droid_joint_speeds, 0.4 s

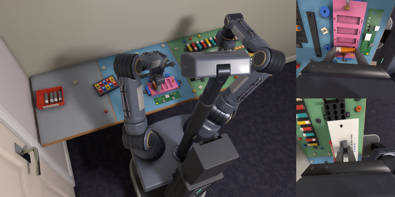R joints 45 3 31 97 -21 77 -100, 372 -382 197, 0 0 -100, -100 0 0, 13. L joints -34 39 4 104 -24 51 -36, 381 -19 47, 0 0 -100, -100 0 0, 62. Torso joints 429. Base. Camera -326 335 1202, 47 -21 -86, -35 -94 4

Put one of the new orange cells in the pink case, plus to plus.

[0.00, 0.00, 0.00, 0.00, 0.00, 0.00, 0.00, 1.00, 0.01, 0.08, -0.03, 0.04, -0.04, -0.12, 0.03, 0.55, 0.000, 0.000, 0.000, 0.000]
